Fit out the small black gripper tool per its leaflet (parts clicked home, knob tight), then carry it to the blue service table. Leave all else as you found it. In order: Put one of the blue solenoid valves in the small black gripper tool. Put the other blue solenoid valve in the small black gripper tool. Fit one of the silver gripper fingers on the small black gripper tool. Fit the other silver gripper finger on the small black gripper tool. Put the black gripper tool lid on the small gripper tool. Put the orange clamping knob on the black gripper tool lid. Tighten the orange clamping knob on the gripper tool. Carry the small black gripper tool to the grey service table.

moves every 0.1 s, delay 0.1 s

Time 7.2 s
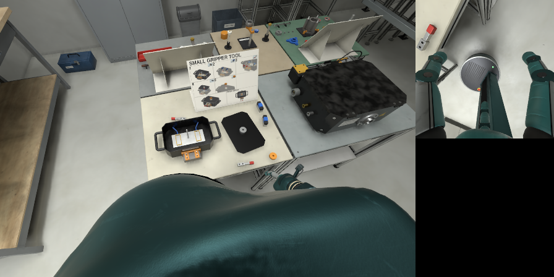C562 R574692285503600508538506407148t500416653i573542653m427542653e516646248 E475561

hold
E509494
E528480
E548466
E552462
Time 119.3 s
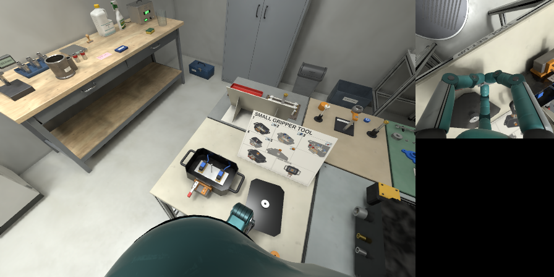C553 R520717291491592539502461592008t500492645i506504645m481511651e490652230 E488552

R482489519507518503500
R481488521506518504500
R480487523506518505500
R480487524505518505500
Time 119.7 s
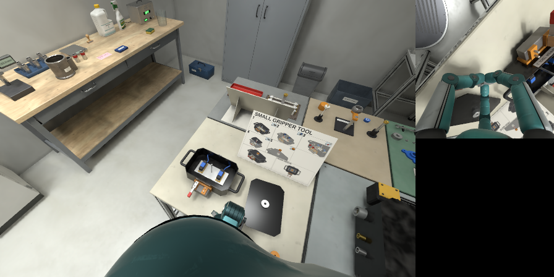C553 R512712300498587548528454584008t500492645i506504645m481511651e491652227 E488552

R478488526503518505500
R478490528500518506500
R477491529498519507500
R478493529496518507500
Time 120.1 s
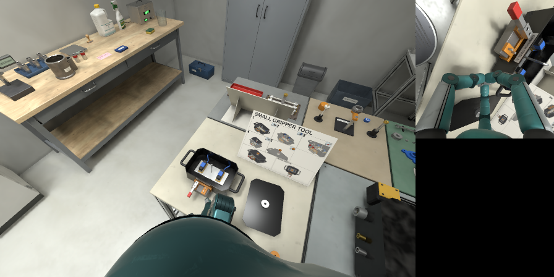C553 R504708310504587549550455574008t500493645i506504645m480511652e495653232 E488552

R480495528494517506500
R483497526492517505500
R485497525491517505500
R488498523490516504500
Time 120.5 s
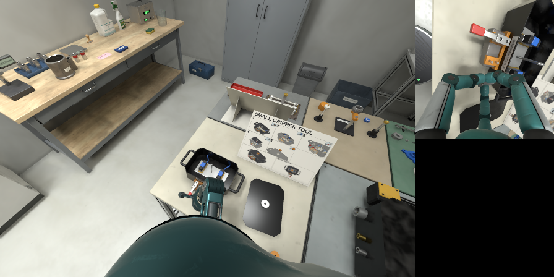C553 R495706323509592537573468561008t500493644i506504645m480511652e497653246 E488552

R491498520489515504500
R495499515491512503500
R498500511493509502500
R500501507495506501500
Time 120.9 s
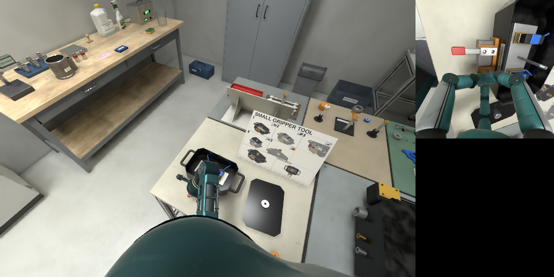C553 R493706328511596524583478551008t500493644i506504645m480511652e498651259 E488552

R500501504497504501500
hold
hold
hold
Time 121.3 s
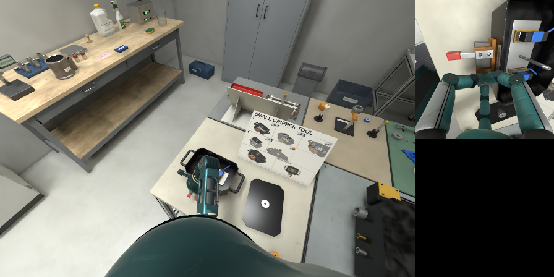C553 R493707330511597519586481547008t500493644i506504645m480511652e498650261 E488552

hold
Rt500511493
hold
hold
R501499501503501500500
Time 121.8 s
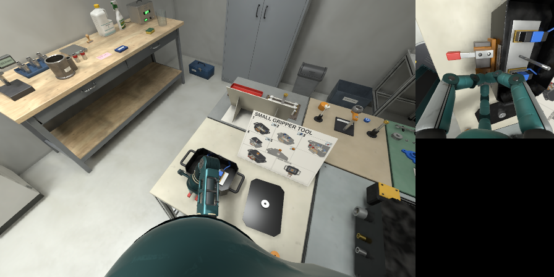C553 R493707330511597520586481547008t500494644i507504645m480511652e498650261 E488552

R502497501508502501500
R502496501513504501500
R502495502516505500500
R504496502518505500500
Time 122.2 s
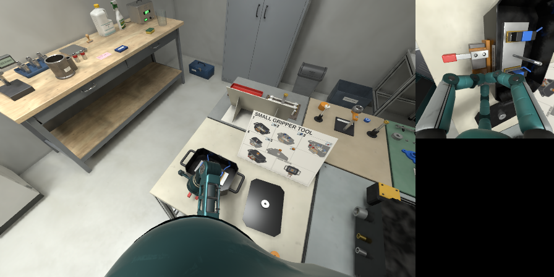C553 R493705331512593535588474539008t500494644i506504645m480511652e497652252 E488552

R505497502518505501500
R506498501515504501500
R506499501512503501500
R505500500508502500500
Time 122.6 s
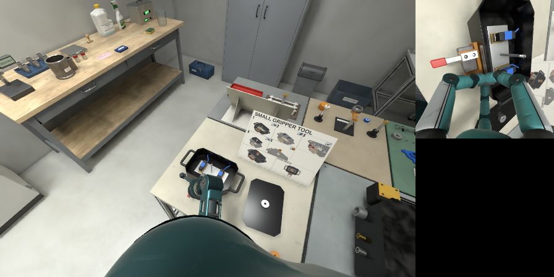C553 R496704333513583554591468527008t500494644i506504645m480511652e497653241 E488552

R502500500505501500500
R501500500
hold
hold
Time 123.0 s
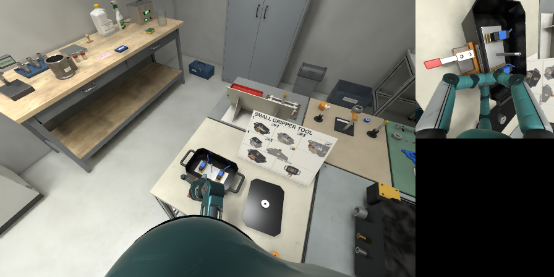C553 R497704332514581557591467525008t500494644i506504645m480511652e496653238 E488552

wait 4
R499502500501500502500
R499505500501499503500
R500507499
R500507500
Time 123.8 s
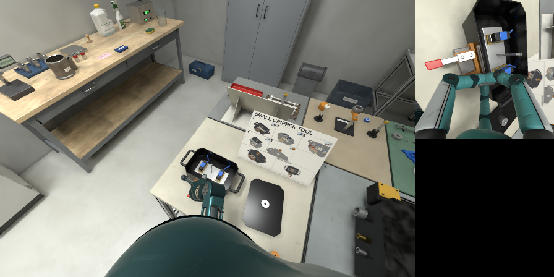C553 R496705332511581558592469525008t500494644i506504645m480511652e496653238 E488552

R500506500
R499505500
hold
R500504500
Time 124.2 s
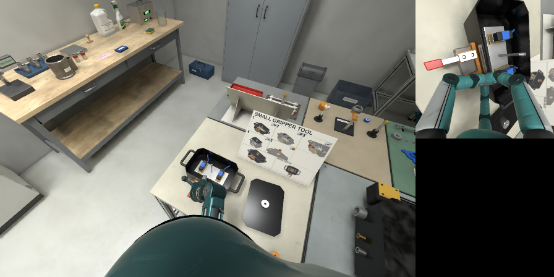C553 R496707333512580558591468525008t500494644i507504645m480511651e496653239 E488552

hold
hold
hold
R500503500
hold
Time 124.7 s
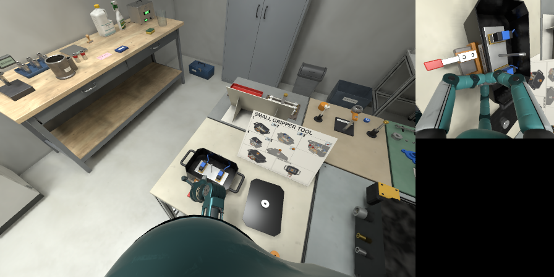C553 R496707333512580558591468525008t500494644i507504645m480511651e496653239 E488552

hold
R501503499
hold
R501503500500498500500
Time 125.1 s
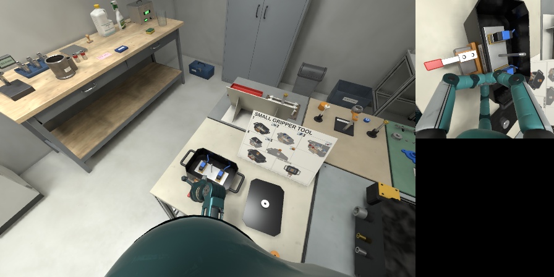C553 R497707333511580558591469525008t500494644i507504645m480511651e496653238 E488552

R501503501500497500500
R500503502
R500503502499501500500
R500502502499503500500
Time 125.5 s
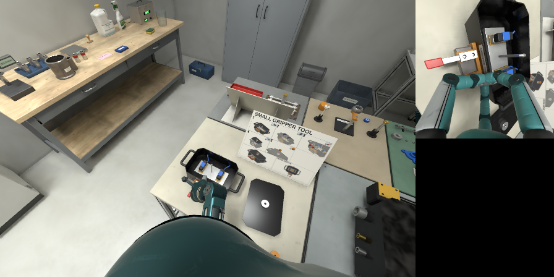C553 R496707333510580559591468527008t500494644i506504645m480511651e496653239 E488552

R499502501500505500500
hold
R499503499
R499502499500499501500
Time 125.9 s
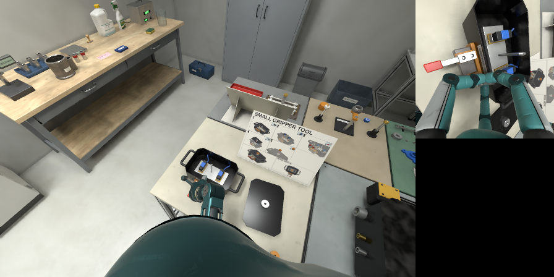C553 R496707333513580558592468523008t500494644i507504645m480511651e496653238 E488552

R499502498499497501500
R500502499499496500500
R501502499500496500500
R502502500500499500500
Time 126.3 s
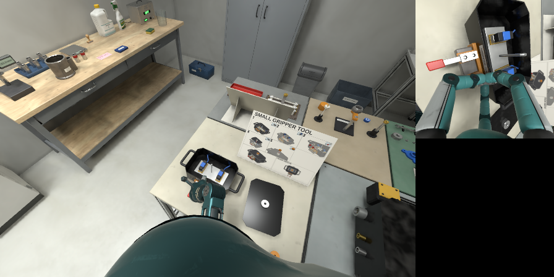C553 R496707332510580558591469527008t500494644i507504645m480511651e496653238 E488552

R503502500499501500500
R502502501499502500500
R501502501500502500500
hold
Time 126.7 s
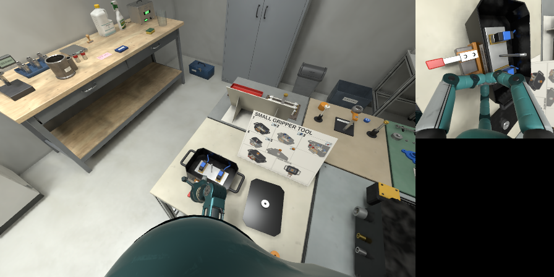C553 R496707332511581558591469526008t500494644i507504645m480511651e496653238 E488552

hold
R501497501
R501493501
R500491501
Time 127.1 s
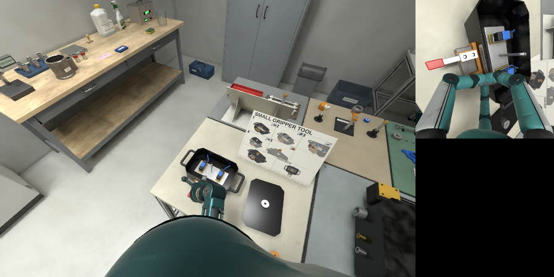C553 R496706332511580558592469525008t500494644i507504645m480511652e496653238 E488552

R500493500
hold
R500499500
hold
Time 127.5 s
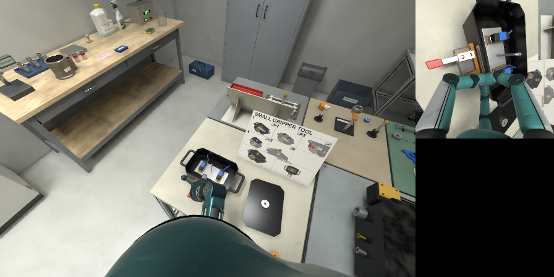C553 R496704332511580558592469525008t500494644i507504645m480511652e496653238 E488552

hold
hold
hold
hold
R500503500500499500500
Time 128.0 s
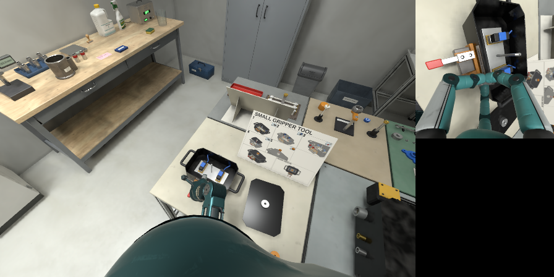C553 R496704332511580558592469525008t500494644i507504645m480511652e496653238 E488552

R499506500500498501500
R500507500
R500507500
R500506500
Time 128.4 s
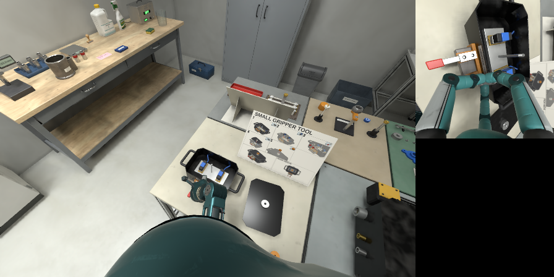C553 R496707332510580559591470527008t500494644i507504645m480511652e496653238 E488552

R500505499
R500505499499500500500
hold
hold
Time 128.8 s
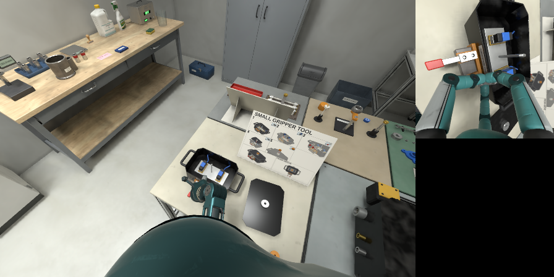C553 R496707333510580559591469527008t500494644i507504645m480511651e496653239 E488552

R500504499
R500503499
hold
hold
R501503499
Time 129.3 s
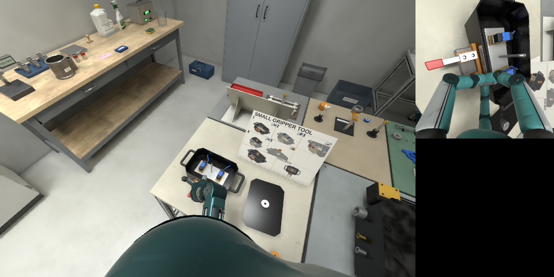C553 R496707333510580559591469527008t500494644i507504645m480511651e496653239 E488552

R502503498
R502503499499498500500
R501503501499497500500
hold
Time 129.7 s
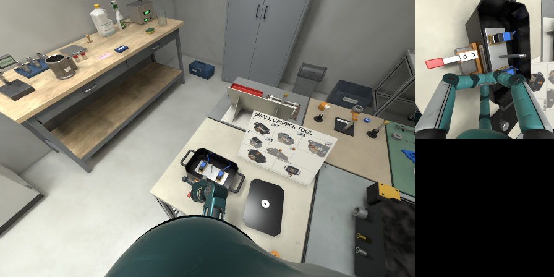C553 R497707333508581559591469529008t500494644i507504645m480511651e497653239 E488552

R500503502500501500500
R499503502500504500500
R499502502500505500500
R499502501
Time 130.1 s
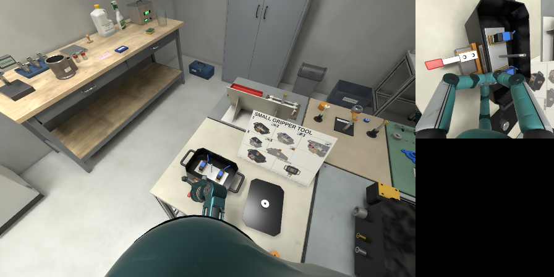C553 R496707333511580558592469525008t500494644i507504645m480511651e496653239 E488552

R499503499
R499503498500499500500
R499502498499497501500
R499502498499496501500
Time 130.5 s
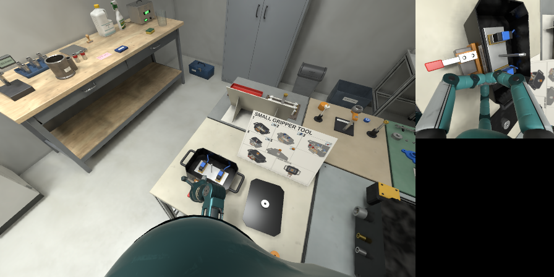C553 R496707332509581558591470527008t500494644i507504645m480511651e496653238 E488552

R501502499500496500500
R502502499500499500500
R503502500499502500500
R502502501
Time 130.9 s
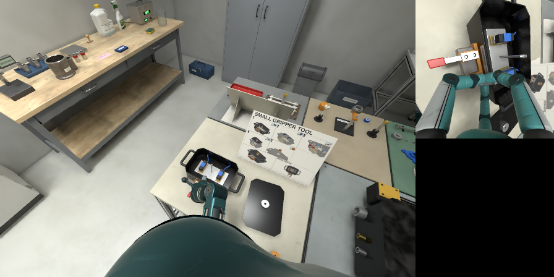C553 R496707332509581559591470528008t500494644i507504645m480511651e496653239 E488552

R500502501
R500502501500501500500
hold
hold
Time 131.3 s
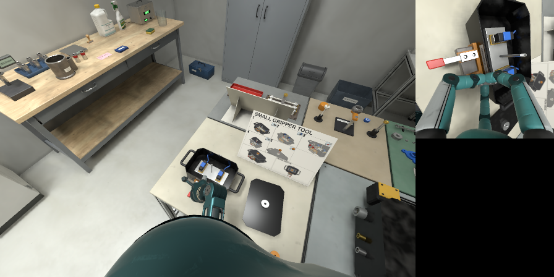C553 R496707332510581558591470527008t500494644i507504645m480511651e496653239 E488552

R500498501
R500493501
R501492501
R501494500
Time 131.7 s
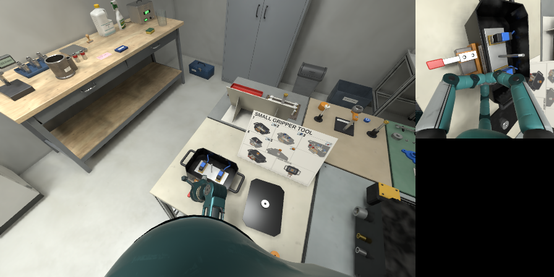C553 R496705332510581558591470527008t500494644i507504645m480511652e496653238 E488552

R500496500
hold
hold
hold
hold
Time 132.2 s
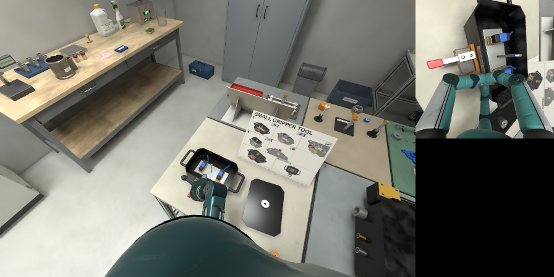C553 R496704332510581558591470527008t500494644i507504645m480511652e496653238 E488552

hold
R500500499
hold
hold
hold
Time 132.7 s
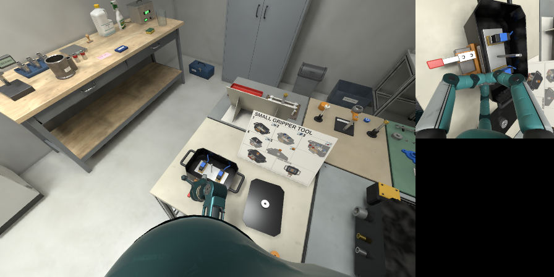C553 R496704332510581558591470527008t500494644i507504645m480511652e496653238 E488552

R500503500
R501506499500500501500
R501508499
R500507499
R499506500
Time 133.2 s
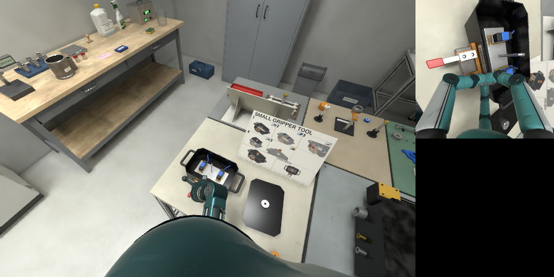C553 R497707332509581558592470527008t500494644i507504645m480511652e496653238 E488552

R499505500
hold
hold
R500504500
